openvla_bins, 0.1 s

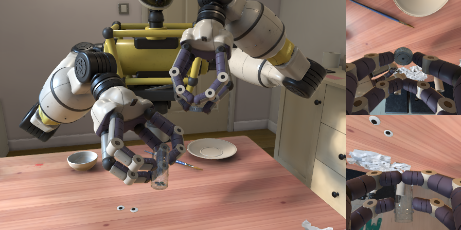R -32 131 695, 51 76 -41, 72 -11 69, 0, tips 29 -14 210, 29 9 210, -29 29 211, -29 -29 211. L 64 -36 867, -19 96 -22, 96 13 -24, 34, tips 30 29 234, 29 -30 234, -29 -11 228, -29 10 227. Camera 440, 0 -95 -32

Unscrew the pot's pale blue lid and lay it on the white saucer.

131 137 124 133 133 125 0 128 128 128 128 128 128 128 128 128 128 128 128 137 139 145 134 148 128 24 128 128 128 128 128 128 128 128 128 128 128 128
